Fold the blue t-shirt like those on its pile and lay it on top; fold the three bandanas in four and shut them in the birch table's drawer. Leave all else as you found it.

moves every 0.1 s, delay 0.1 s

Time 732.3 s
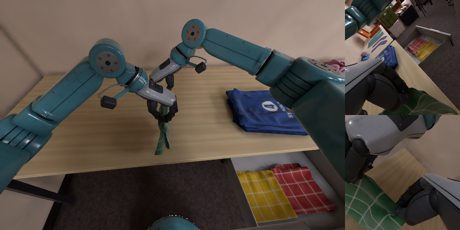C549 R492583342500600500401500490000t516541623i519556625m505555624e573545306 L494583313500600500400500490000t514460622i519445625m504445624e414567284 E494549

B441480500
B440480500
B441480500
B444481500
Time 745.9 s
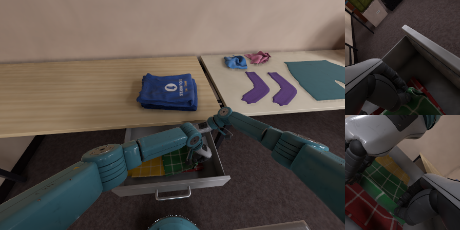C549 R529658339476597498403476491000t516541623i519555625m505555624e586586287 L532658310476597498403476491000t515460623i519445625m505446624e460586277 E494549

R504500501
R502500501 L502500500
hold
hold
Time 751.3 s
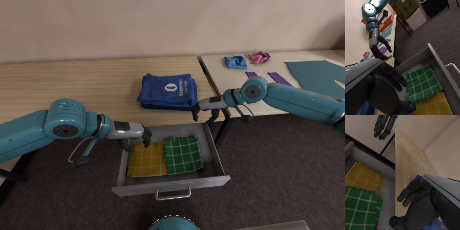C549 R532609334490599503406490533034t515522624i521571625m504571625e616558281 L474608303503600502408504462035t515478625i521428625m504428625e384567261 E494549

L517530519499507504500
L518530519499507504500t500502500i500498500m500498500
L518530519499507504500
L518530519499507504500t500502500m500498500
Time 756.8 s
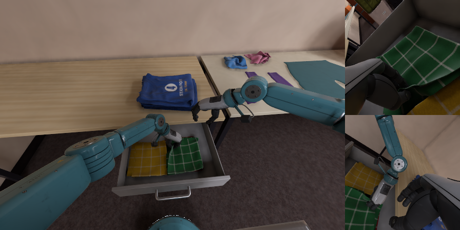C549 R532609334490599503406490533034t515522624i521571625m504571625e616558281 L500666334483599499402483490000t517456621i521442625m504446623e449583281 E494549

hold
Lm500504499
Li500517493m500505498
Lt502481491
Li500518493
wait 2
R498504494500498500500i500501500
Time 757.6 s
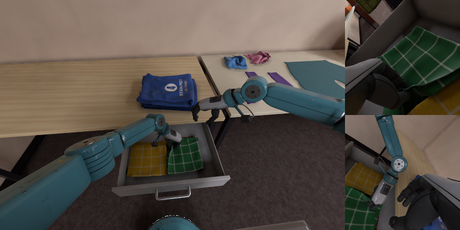C549 R532609334490599503406490533034t515522624i521571625m504571625e616558281 L500666334483599499402483490000t516456622i520443625m504447623e449583281 E494549

R495509487500496500500t500499500i500502500m500501500
R493514479500493501500
R491517474500491501500t500498500i500502500m500502500
R490518472500490501500
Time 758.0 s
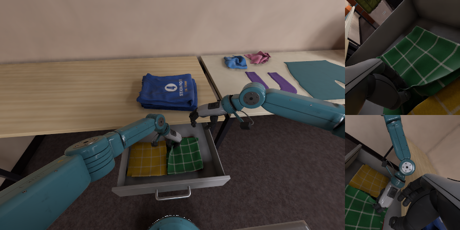C549 R530614326489599503404489525036t515521624i521573625m504572625e616561279 L500666334483599499402483490000t516456622i520443625m504447623e449583281 E494549

R489519471500490501500t500497500i500502500m500502500
R489519471500490501500
R489519472500490501500m500502500
R487520475500491502500
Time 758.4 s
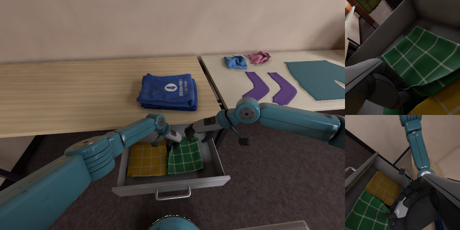C549 R525622314488599501401487510041t515519624i522575625m504574625e616565278 L500666334483599499402483490000t516456622i520443625m504447623e449583281 E494549

R485522478500492502500e493510503
R482524483500493501500
R479524488500495501500
R477526489500496501500
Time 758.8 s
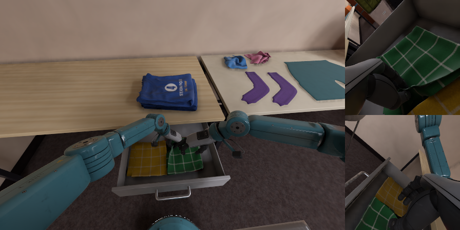C549 R516633305485599500401485500041t515519624i522575625m504575625e611570280 L500666333483599499402483490000t516456622i520443625m504447623e449583281 E494549

R477526489500496501500
R477526489500496501500
R477526489500496501500
R477525489501496501500
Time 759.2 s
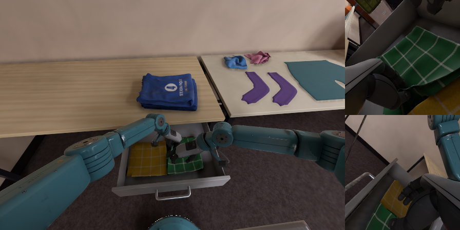C549 R506644301484599499401484494041t515519624i522575625m504575625e603578282 L500666333483599499402483490000t516456622i520443625m504447623e449583281 E494549

R478526490500496501500
R483529493
R487531496
R492527498
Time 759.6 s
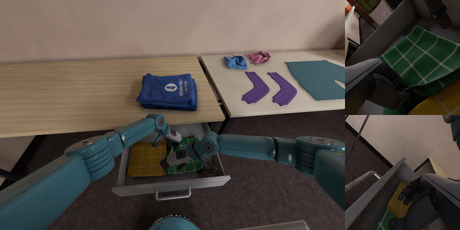C549 R500655298483599498402483491041t515519624i522575625m504575625e594586282 L500666333483599499402483490000t516456622i520443625m504447623e449583281 E494549

R495519499
R498510500
hold
hold
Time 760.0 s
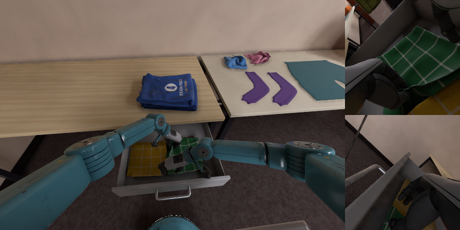C549 R499660298483599498402483491041t515519624i522575625m504575625e592589281 L500666333483599499402483490000t516456622i520443625m504447623e449583281 E494549

R500500500
hold
R500501500
R500503500
R501505500
R501507500
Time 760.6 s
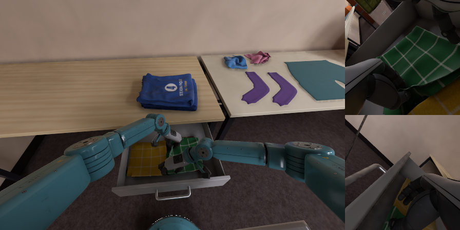C549 R499661298483599498402483491041t515519624i522575625m504575625e592589281 L500666333483599499402483490000t516456622i520443625m504447623e449583281 E494549

R501508501
R501509501
R500508501
R500506500
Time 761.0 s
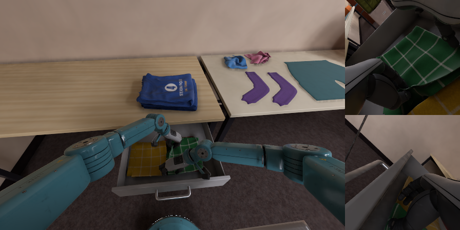C549 R499665298483599498402483491041t515519624i522575625m504575625e590591280 L500666333483599499402483490000t516456622i520443625m504447623e449583281 E494549

R500503500
hold
R500501500
hold
hold
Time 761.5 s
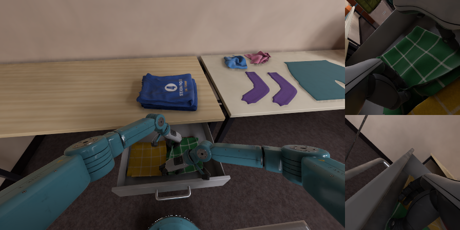C549 R499665298483599498402483491041t515519624i522575625m504575625e590591280 L500666333483599499402483490000t516456622i520443625m504447623e449583281 E494549

hold
R501500500t500502500i500498500m500498500
R502500500t501505500i499497500
R502500501t500502500i500498500m500498500
R502500501t500503500i500498500m500498500
R502500500t501511498i500492499m500495499
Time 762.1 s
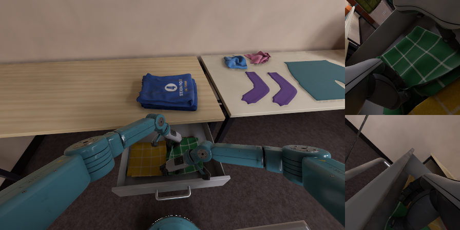C549 R500665298483599498402483491036t515522624i521573625m504573625e591591280 L500666333483599499402483490000t516456622i520443625m504447623e449583281 E494549

R502500500t500503500i500495500m500495500e502497502
R502501500t500502500i500496500m500495500
R502501501t500503500i500497500m500498500
R503500500t501515496i499490497m500495498
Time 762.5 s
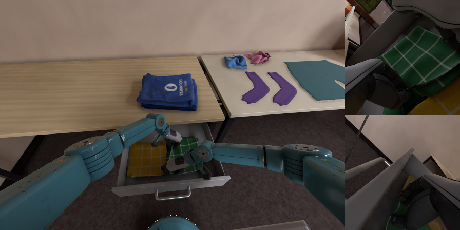C549 R501666298483599498402483491026t516527624i521567625m504568625e591590280 L500666333483599499402483490000t516456622i520443625m504447623e449583281 E494549

R503500500t502525492i499484495m501492497
R502500500t502522492i499485495m501492497
R502501501t501514495m500494498
R502500500t501511496i500491497m500496499
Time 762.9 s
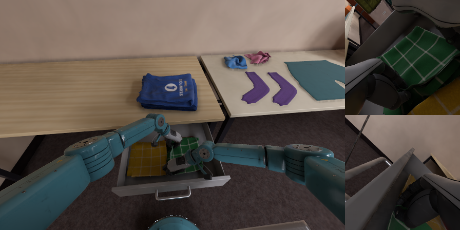C549 R502666298483599498402483491000t516543620i520557623m505560622e592590280 L500666333483599499402483490000t516456622i520443625m504447623e449583281 E494549

R503500500t501512496i500490497m500496500
Rt501512495i500488496m500496500
R502501500t501513495i500487496m500496500
R502501500t502514494i499486495m500495499
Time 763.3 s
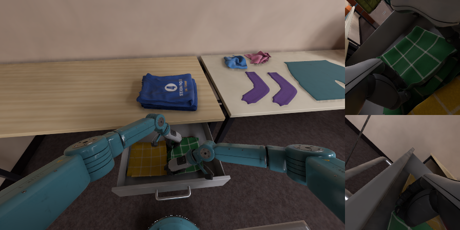C549 R502666298483599498402483491000t516544620i521557624m504557623e592590280 L500666333483599499402483490000t516456622i520443625m504447623e449583281 E494549

R502501500t502515494i499486495
R502501500t502516493i499485494m500495498
R502501500
Ri499484494
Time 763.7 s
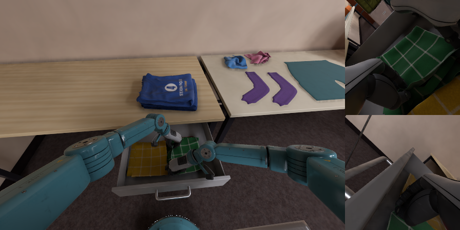C549 R503666299483599498402483491000t516544621i521557624m504555623e593590279 L500666333483599499402483490000t516456622i520443625m504447623e449583281 E494549

Rt502516493m500495499
hold
Rt502517492i499484493
Rt502518492i500483493m501495498
hold
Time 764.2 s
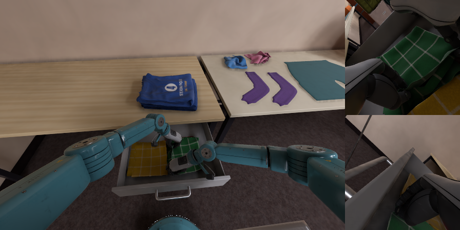C549 R503666298483599498402483491000t516544621i522555625m504554624e593590279 L500666333483599499402483490000t516456622i520443625m504447623e449583281 E494549

hold
Rt502518492m500494498
hold
Rm500494497
Rt502518492m500494497
Ri495484493
hold
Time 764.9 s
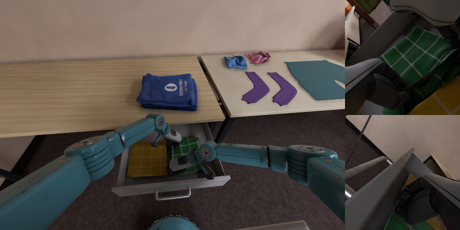C549 R503666299483599498402483491000t516545621i524555625m504554624e593590279 L500666333483599499402483490000t516456622i520443625m504447623e449583281 E494549

hold
Rt503518491
Ri499483492m501493497
R500500500 L500500500
R500498500 L500498500
R501496500 L501496500
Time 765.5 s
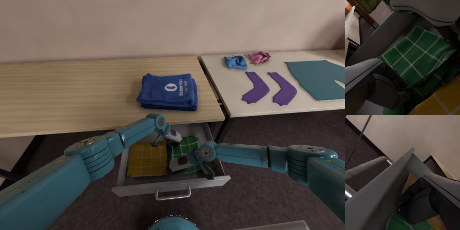C549 R503665298483599498402483491000t514546621i519554625m504554624e593590279 L500665333483599499402483490000t516456622i520443625m504447623e448583281 E494549

R501493500 L501494500
R500491501 L501492500
R500491501 L502491501
R501491501 L503491501
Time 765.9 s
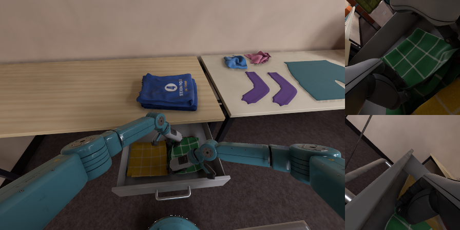C549 R504663299483599498402483491000t514546621i519554625m504554624e595588280 L500663333483599499402483490000t516456622i520442625m504447623e446583282 E494549

R501491502 L503492501500501499500
R501491502500499499500 L503492502
R501492501 L504492502500500499500
R502492501500500499500 L504491501t502480491
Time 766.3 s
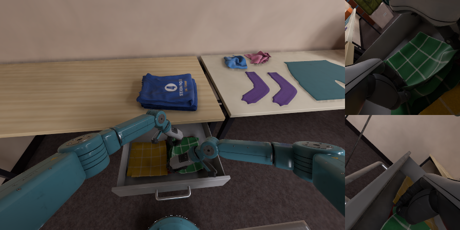C549 R504659299484599498402484491000t514546621i519554625m504554624e596586281 L502659334484599499402484491000t516456622i520442625m504447623e446581283 E494549

R502491502 L504491501500500499500
R501491502500500499500 L503492502
R501492501 L504492502500500499500m501505498
R501493501500500499500 L504492501
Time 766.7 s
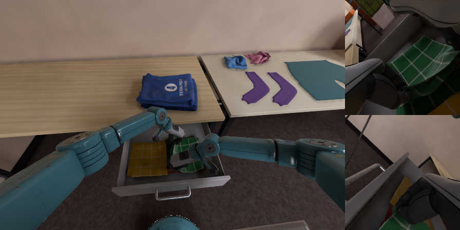C549 R505655300485599498402485491000t514546621i519554625m504554624e597584282 L503656335485599499402485491000t516456622i520442625m504447623e445580284 E494549

R501494501 L502494501500500499500
R500495501 L501496501
hold
hold
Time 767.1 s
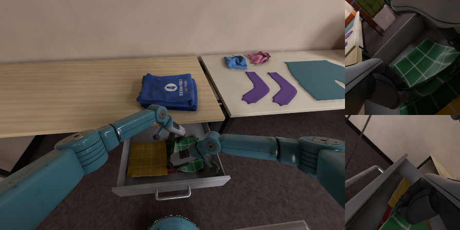C549 R505653300486599498401486491000t514546621i519554625m504554624e598583282 L504653335486599499401486491000t517456622i521442625m505447623e445580284 E494549

hold
hold
R502497500501500499500 L502497500500500499500
R503493500501500498500 L503494501501500498500
R505488501501501498500 L505491501501499497500
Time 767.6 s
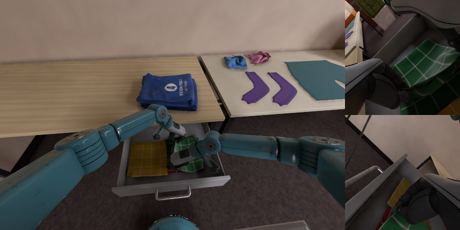C549 R506652300487599499401487491000t514546621i519554625m504554624e598582282 L505652335487599499401487491000t517456622i521442625m505447623e444580284 E494549

R506485501501501498500 L506489501501499497500i499519492
R507484502501500497500 L508487501501500496500
R507484502501500497500e506487505 L507487502502500496500
R506483502501501497500 L507487502502499496500m500505498
